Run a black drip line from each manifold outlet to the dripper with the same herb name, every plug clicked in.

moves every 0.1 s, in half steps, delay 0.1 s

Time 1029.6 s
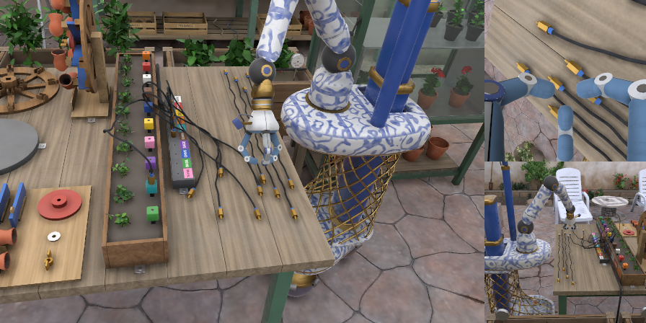C539 R533683470509583445486555582027t500479633i519511633m482511633e552571556

R502552493494502499500
R502528493
R502508499497500500500
R500500500
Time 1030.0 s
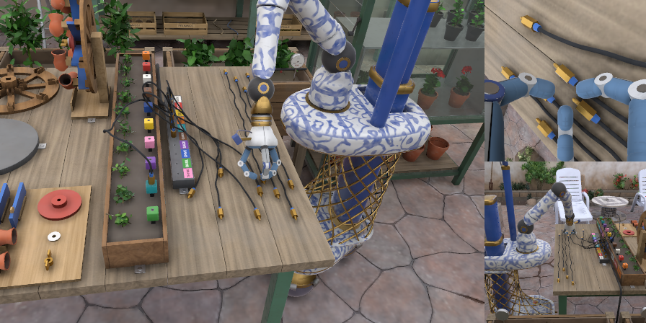C539 R534693469509581442487559580027t500479633i519511633m482511633e539580557

hold
R502500499503500500500
R501504492513500500500
R500506483524500502500
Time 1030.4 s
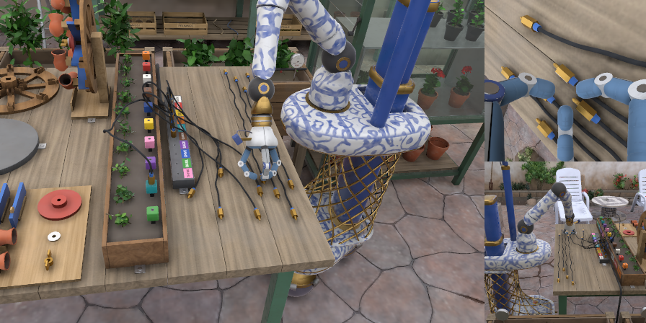C539 R534693469509582443488557581027t500479633i519511633m482511633e538581557

R498506471535500506500e588476387
R499506468540500507500
R498508471538500507500
R499510478530502507500
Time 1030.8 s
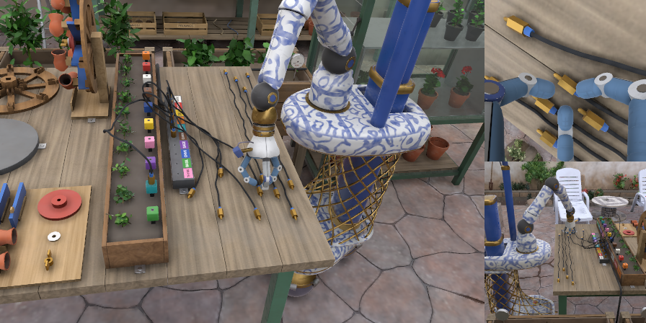C539 R534695463506594466485535593027t500479633i519511633m482511633e554577536

R499516488518502504500
R500518497507500502500
R500514503
hold
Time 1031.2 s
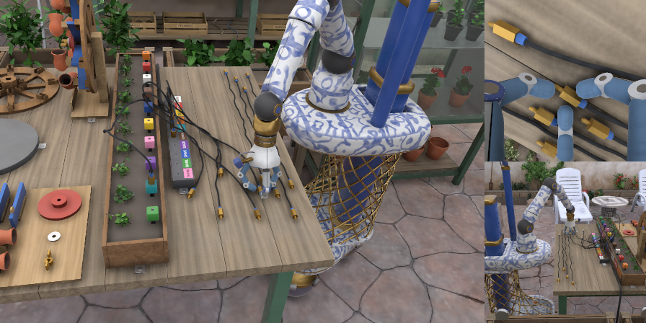C539 R533699462504597477485524596027t500479633i519511633m482511633e560580525

hold
Rm500499500
hold
hold
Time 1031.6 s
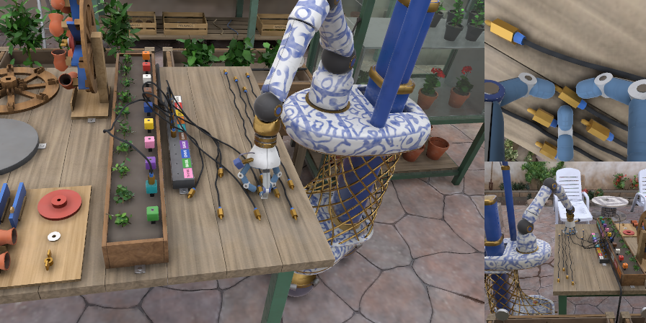C539 R533699462503597477485524596027t500479633i519511633m481511633e560580525

Rt500501500i499500500m501499500
Rt500505500i496498500m505498500
Rm505498500
Rt500499500i496497500m505498500
